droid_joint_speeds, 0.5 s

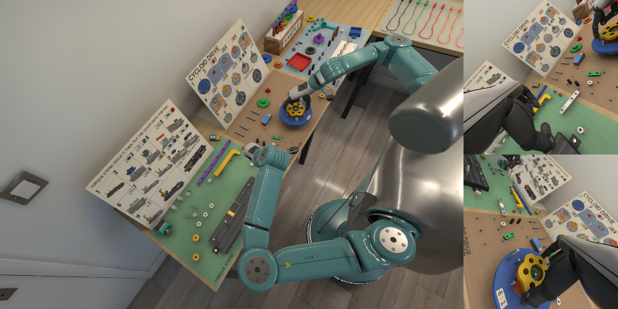R joints 83 57 -69 123 60 -69 39, 513 -187 80, 1 -1 -100, 89 45 0, 53, tips 14 1 125, 15 93 126, 6 45 62. L joints 99 48 -79 123 61 -78 58, 516 143 125, 0 0 -100, -95 30 0, 22, tips 17 -21 107, 17 -72 108, 6 -43 75. Torso joints 210. Base. Camera 286 461 916, 36 -33 -87, -82 -55 -13

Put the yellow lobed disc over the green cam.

[0.04, 0.01, -0.07, 0.00, -0.02, 0.03, 0.04, 0.61, 0.000, 0.000, 0.000, 0.000, 0.000, 0.000, 0.000, 0.000, 0.000, 0.01, 0.00, 0.00, 0.00, 0.00, 0.00, 0.00, 0.77, 0.000, 0.000, 0.000, 0.000, 0.000, 0.000, 0.000, 0.000, 0.000, -0.002, 0.000, 0.000, 0.000]
